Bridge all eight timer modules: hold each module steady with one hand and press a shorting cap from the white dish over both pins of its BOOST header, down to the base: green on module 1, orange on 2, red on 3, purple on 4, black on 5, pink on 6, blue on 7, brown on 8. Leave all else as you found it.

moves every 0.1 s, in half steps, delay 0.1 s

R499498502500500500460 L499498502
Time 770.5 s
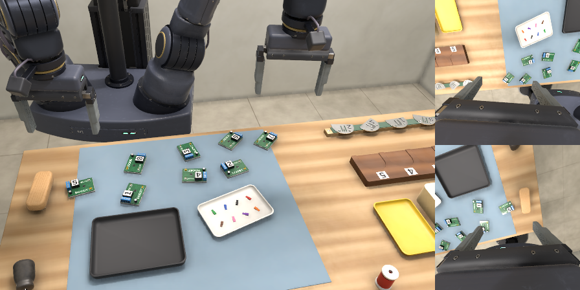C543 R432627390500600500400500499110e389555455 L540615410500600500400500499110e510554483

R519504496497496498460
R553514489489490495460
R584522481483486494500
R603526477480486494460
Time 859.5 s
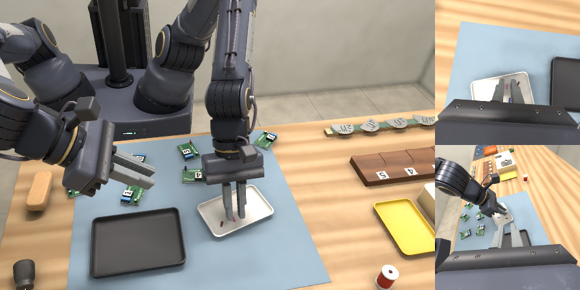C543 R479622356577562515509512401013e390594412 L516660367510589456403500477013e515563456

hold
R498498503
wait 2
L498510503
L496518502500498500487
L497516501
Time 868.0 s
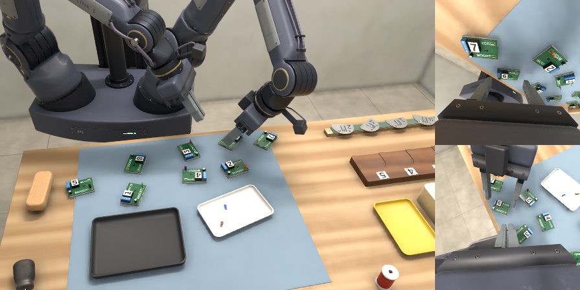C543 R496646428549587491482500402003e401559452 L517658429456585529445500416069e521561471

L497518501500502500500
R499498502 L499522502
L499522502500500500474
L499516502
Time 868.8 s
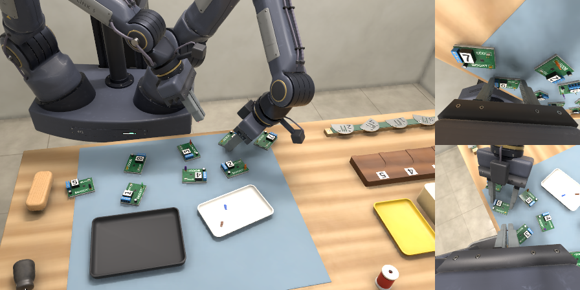C543 R496646428549587491482500402003e401559452 L517664428457586529445500417054e523563468

hold
hold
R516508498 L498496503500478500500
R535520494 L500494504500456500500
R557534489 L501496506500446500500
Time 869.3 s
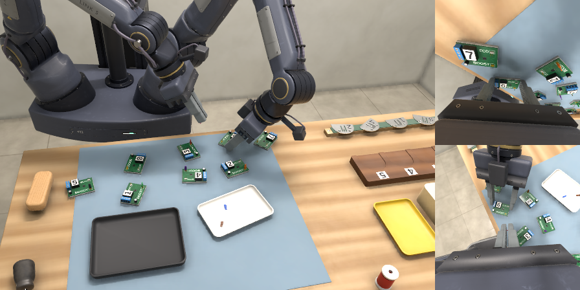C543 R500649427549587491482500402003e405561451 L517664429453585521459500409054e522562471

R568542487 L500498504500450500500
R554538490 L500500504500468500500
R531528496 L498502503
R513514499
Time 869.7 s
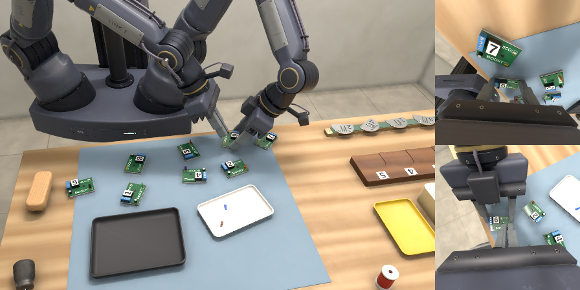C543 R511656425549587491482500402003e415567448 L517664429449585509482500402054e520560474

R503504502498500499500
hold
hold
R497498501
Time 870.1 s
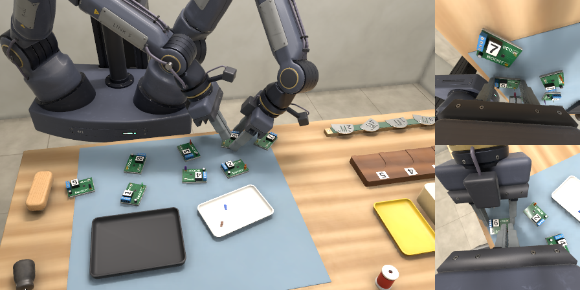C543 R512658425549586491482500402003e417568448 L517664429449585509482500402054e520560474

hold
R498498499
R498496499
hold
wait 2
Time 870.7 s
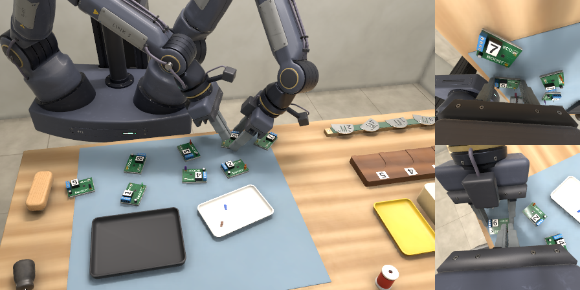C543 R512657425549586491482500402003e417568447 L517664429449585509482500402054e520560474

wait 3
R498502503
R497506505
R497508505
R498508503
R499508502
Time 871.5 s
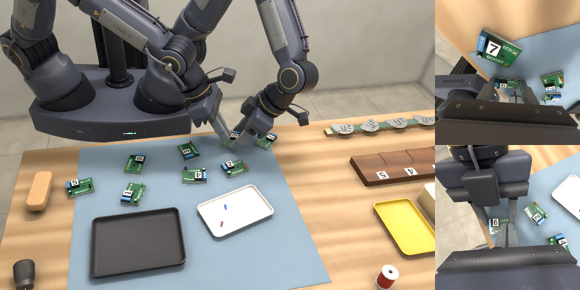C543 R512659425549586491482500402003e417568448 L517664429449585509482500402054e520560474

R499510502
R499510502
R499508502
R499506502
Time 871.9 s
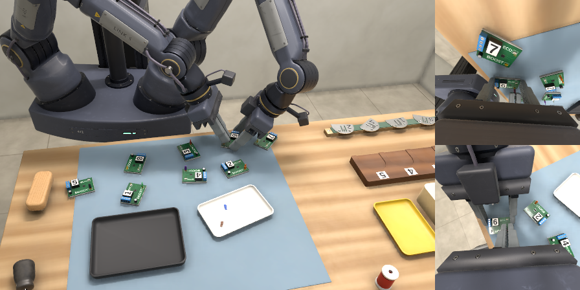C543 R512660425549586491482500402003e418569447 L517664429449585509482500402054e520560474

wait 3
R499504502501500503500
hold
R499504502500500500500
hold
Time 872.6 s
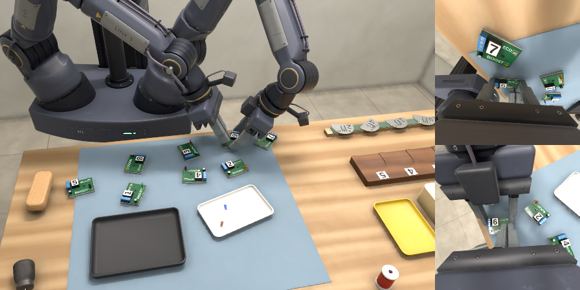C543 R512660425549587491482500402003e418569447 L517664429449585509482500402054e520560474

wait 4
R499504502500500500510
hold
hold
hold
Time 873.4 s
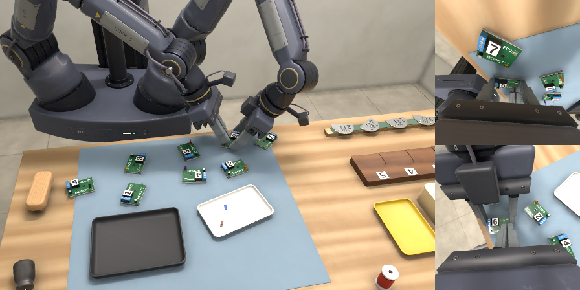C543 R512660425549587491482500402003e418569447 L517664429449585509482500402054e520560474

hold
R497498501
hold
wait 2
R496482502
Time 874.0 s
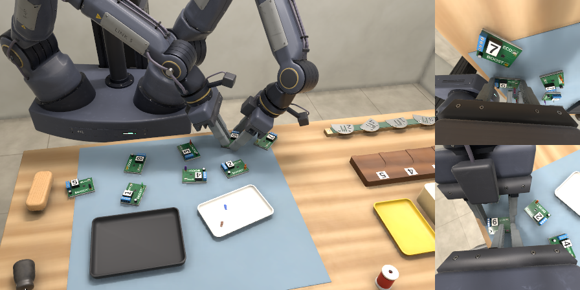C543 R512661425549587491482500402013e419569447 L517664429449585509482500402054e520560474

R491466503 L497498501500502500500
R470452506 L497496501500512500500
R446448510 L498494499500526500500
R432450513 L497494498500542500500
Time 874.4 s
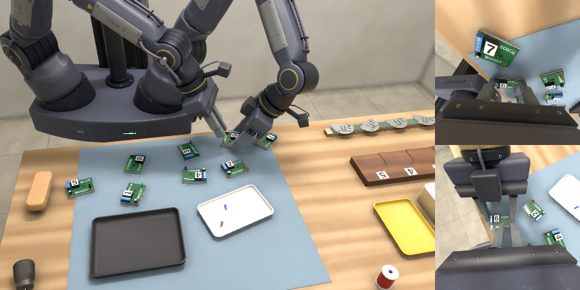C543 R508654426549587491482500402013e414566448 L517664429449585512476500403054e521560474

R431458515 L497496498500550500500e517514478
R456474509 L498500499498540499500
R482490505 L498504499498526499500
R493498503 L497504501500512500500
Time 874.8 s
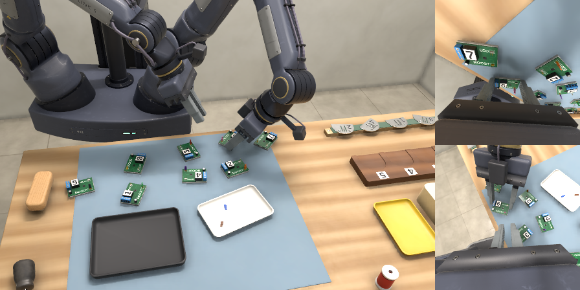C543 R496646428549587491482500402013e401559452 L517664428456586528446500416054e523563469

hold
L498498503
hold
hold
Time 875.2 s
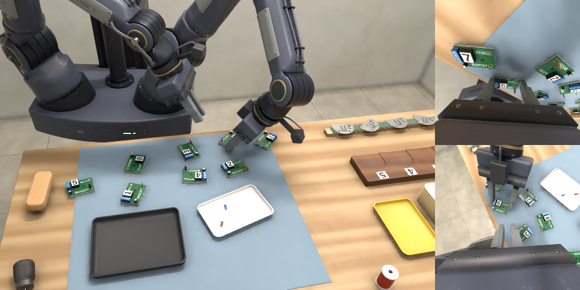C543 R496646428549587491482500402013e401559452 L517664429457585529445500417054e524563469

hold
L499498502500500500512
hold
hold
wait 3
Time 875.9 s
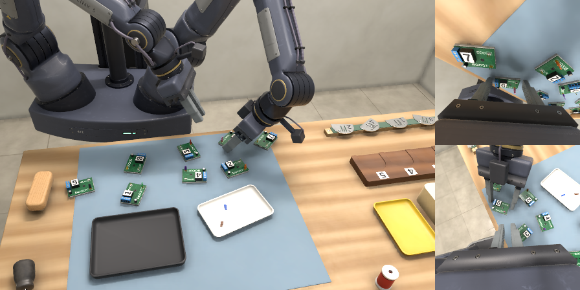C543 R496646428549587491482500402013e401559452 L517664429457585529445500417066e524563469

hold
R499498502
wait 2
L500482500
R499496502498498499500 L500464496500502500500
R494484501495492497500 L502446482497510498500
R492472502491482496500 L502436463495520497460
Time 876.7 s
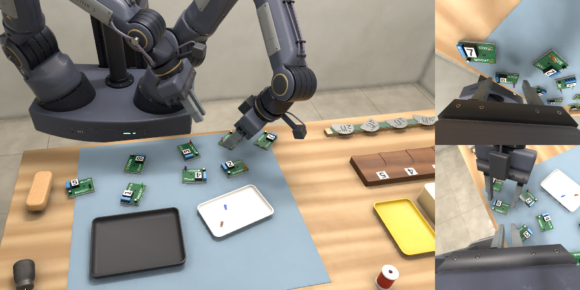C543 R496646428550586491484499401013e400559452 L517659427457585529444500417066e523562470

R488466500483472496500 L496440433493534496460
R487464499479464496500 L488454404492546495460
R485468497476460494500 L482476388492550495500
R485470497474460493500 L479496386493550496500
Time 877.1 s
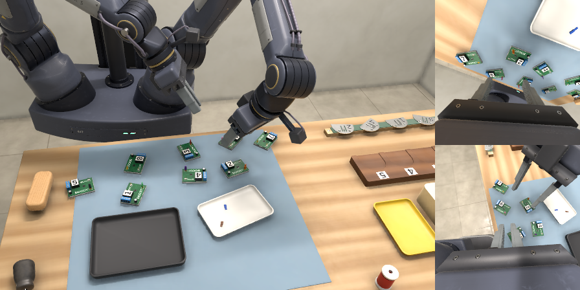C543 R494638427555583492509484402013e392558450 L516647408471589535420498440055e523566459

R485474497471456493500 L476516387496552495460
R483476496467452493500 L478530395498550496473
R480478494462448492500 L479544408499544497500
R483478494462452492500 L484550433501536498500
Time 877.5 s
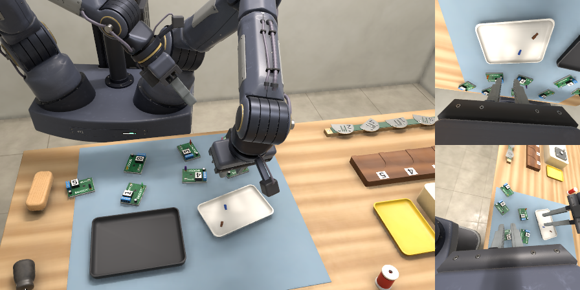C543 R490633426562578493540460418013e382559446 L511653385487590542404499472015e520579436

R486484496468460491500 L490544460501526498500
R491490499478474493500 L498530484498512499500
R493496503489488498500 L499514497498504499500
hold
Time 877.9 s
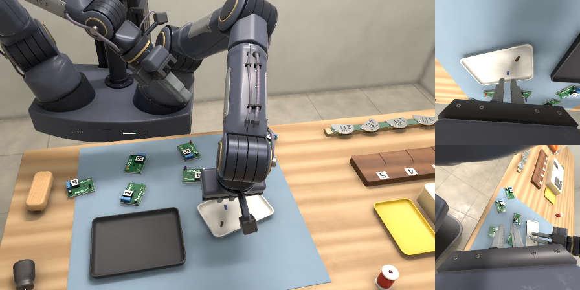C543 R488631425567574493554445436013e377560443 L510660379493590544401500484013e518585429

L499500502
R500498500500500500500
hold
hold
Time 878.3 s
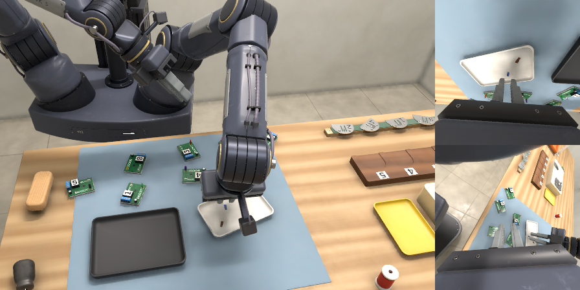C543 R488631425567574493554445436013e377560443 L510660379493590544401500484013e518585429

hold
hold
hold
hold
hold
R498500503
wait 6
L497508501e508510495
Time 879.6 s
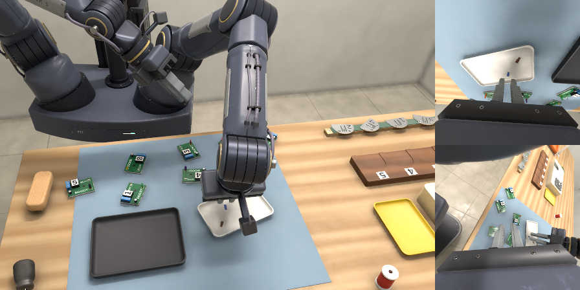C543 R488631425567574493554445436013e377560443 L511660379493590544401500484013e518585429

L497518501500500500487
L499516502
L499508502
hold
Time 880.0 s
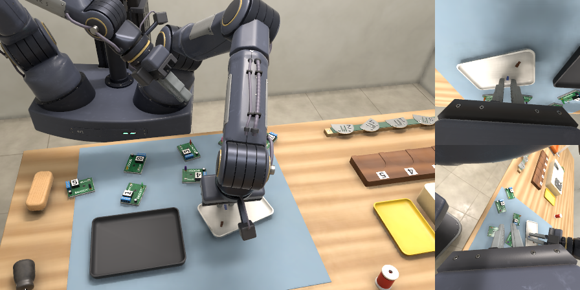C543 R488631425567574493554445436013e377560443 L510664379493590544401500484013e519587428

L499500502
hold
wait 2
L498488503
R499498502498496499500 L498474503499504502500
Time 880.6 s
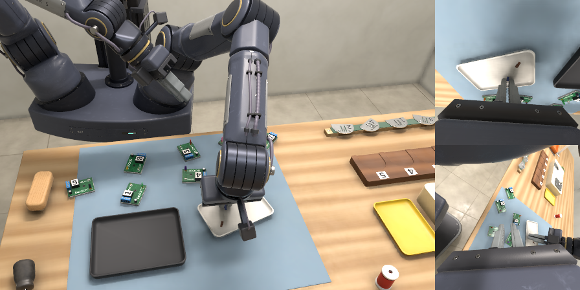C543 R488631425567574493554445436013e377560443 L510664379493590544401500484005e519587428

R497496501483482496500 L495456511495518511500
R494496498468468494500 L492446523490532522500
R493498496456454491500 L488444540485546531500
R493496493444444487500 L483446551480558537500
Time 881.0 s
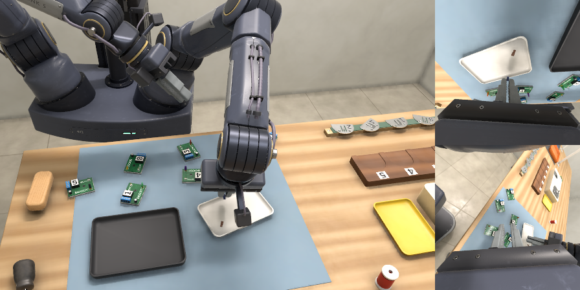C543 R488631425570571493560437451013e375561441 L510656381491591541400491497005e520582433

R492496490439442487500 L480456556479562536500
R492496490435442486500 L479460562479566536500
R495496490433446485500 L479466562477564535500
R498498489433450485500 L480470561475562531500
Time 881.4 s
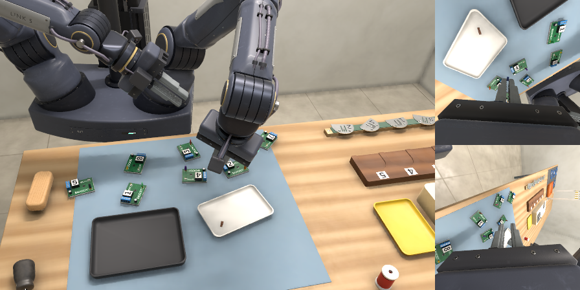C543 R487630423578562495562422511013e367569432 L506646393483593533416469545005e525572449

R499500490430452486500 L480474561473564530500
R502500489429454485500 L480476561473566530500
R507500490428456486500 L480478561472564529500
R511504490430460486500 L480480556469562525500
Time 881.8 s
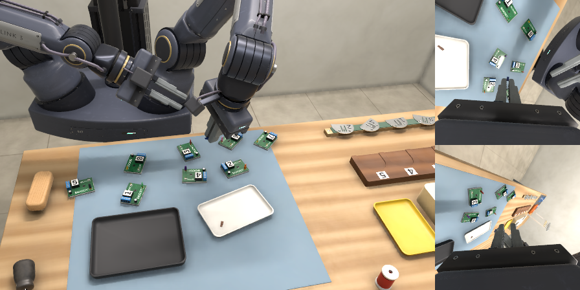C543 R487630420587549496535442574013e361580423 L501640408474594523461468586005e523562471

R517506492435466486500 L485484550471558522500
R522508495445474488500 L488490537476548518500
R523508498461482491500 L493494522482532512500
R517506499477490495500 L496496509488518507500
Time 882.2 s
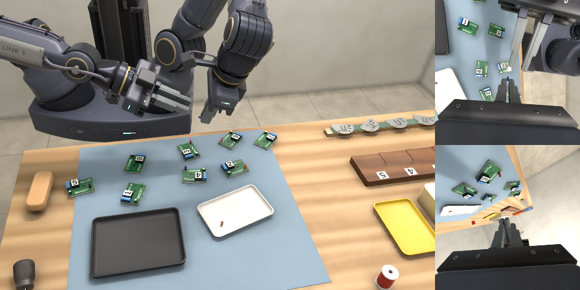C543 R491632418592539498511480597013e365582420 L498637417467593516502484599005e515556482

R510502499489496498500 L498498506496508502500
hold
L499498502500502500500
hold
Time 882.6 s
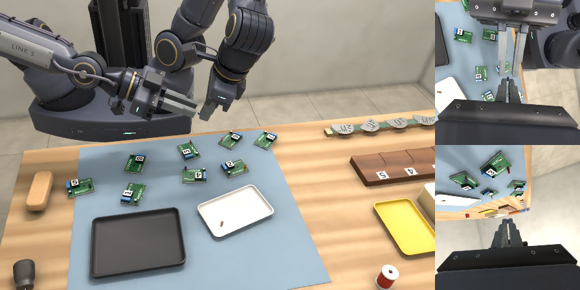C543 R494633417593538498507488599013e367580421 L498637418466593515508487599005e515556483

hold
hold
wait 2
R507504504
R514506504500502500487
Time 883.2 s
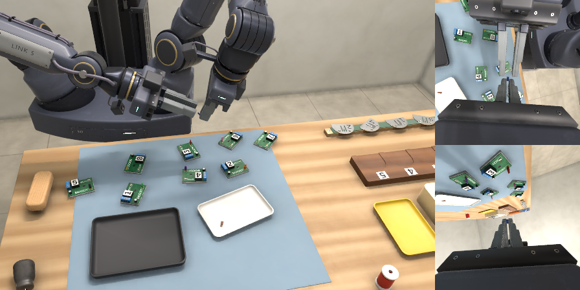C543 R494633417593538498508487599013e367580421 L498637418466593515509487599005e515556483

R513504501
hold
L497498501
hold
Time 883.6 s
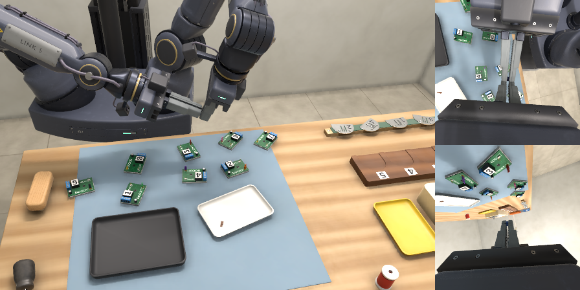C543 R496634417593538497508487599003e373575425 L498637418466593515509487599005e515556483

hold
hold
hold
L499498502500500500510
L499498502500500500509
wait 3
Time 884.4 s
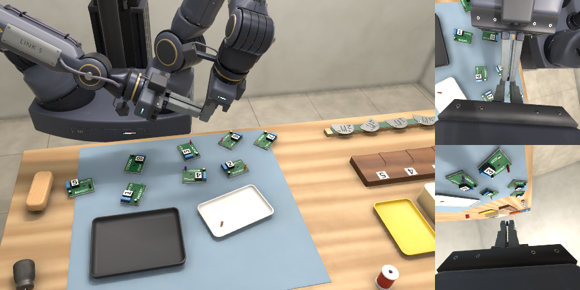C543 R496634417592538497508487599003e373575425 L498637418466593515509487599014e515556482

hold
R495496504 L499494502500500500540
R486492503 L503484499500500500540
R482492505502500504500 L512478500499502502540
R484492506504504512500e458556461 L525474502498508503540
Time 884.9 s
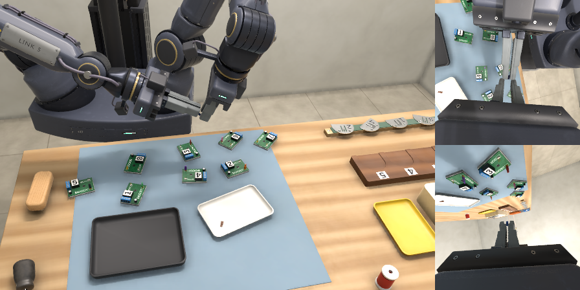C543 R495633418592538497508488599003e371575425 L499636417466593515509487599019e515556483

R507496512507512526500e506526480 L552484508498516506536
R544508524511518543500e575486501 L582504517498526511500
R575522532511522550500e627472513 L599524524499530513500
R588530533509524549500e652482523 L601540528497530515500e557532482
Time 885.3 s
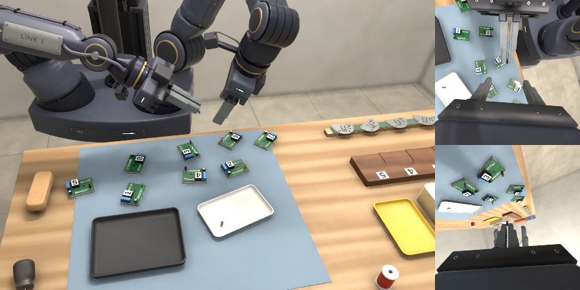C543 R500634421580559492521484596003e381579421 L513634419463591519524490597069e519558481

R590536530506526547500 L593550529497528515500
R591540526504526545500 L583558530496526514500
R585546524503524540500 L566562526497524512500
R576552518502522534500 L552568527498522511500
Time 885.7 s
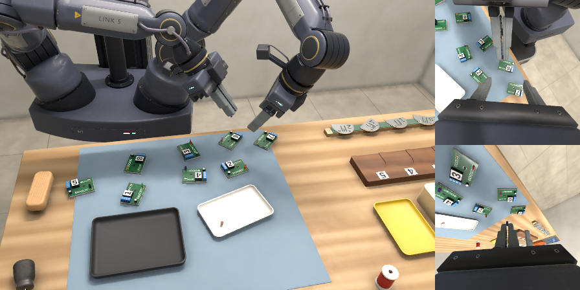C543 R517641426556581484541490591003e407580427 L530644425458587524542495591069e529565479

R556546510498518525500 L532558521497518508500
R531536503496512517500 L512544515497510505500
R513522501497506508500 L501526510499504502500
R503508499 L497510505
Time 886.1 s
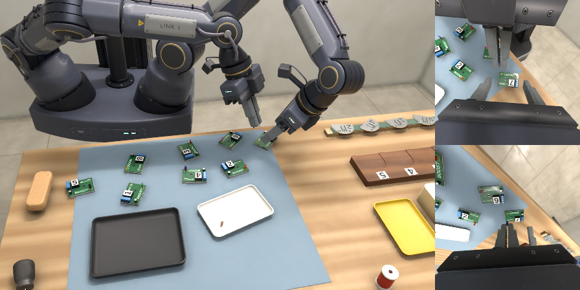C543 R530651429536591478554499584003e431589436 L539657429455584529553500585069e537572477

hold
hold
L499498502
hold
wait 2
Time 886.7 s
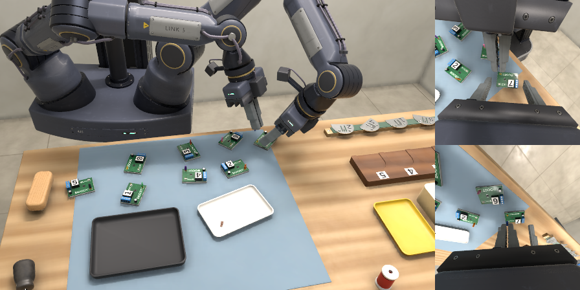C543 R531652429535591477554500584003e432589437 L539658429455585529554500584069e538572476

hold
L499506502500502500500
R499500502 L498514503
R506514499 L498520503
R512526496 L499522502498500499474
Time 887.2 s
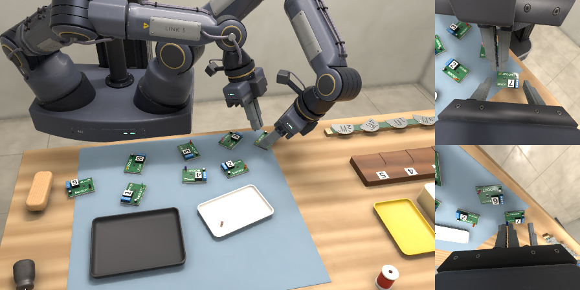C543 R531654428535591477554500584003e433590437 L539661430455584529555500584069e539573476

R509524497 L499518502
R504514498500502500500 L498510503
hold
R499500502 L499498502
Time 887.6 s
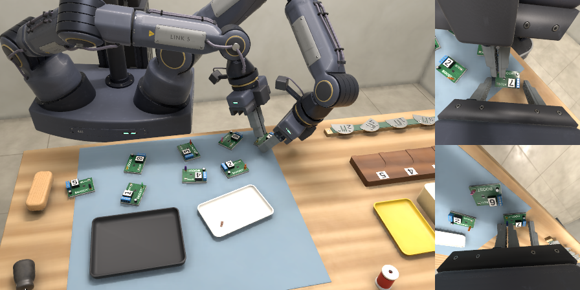C543 R533658428534591477555500584003e435593437 L539664430455585529555500584055e540574476

hold
hold
R497498501
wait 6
R498500503500498500500
R498502503
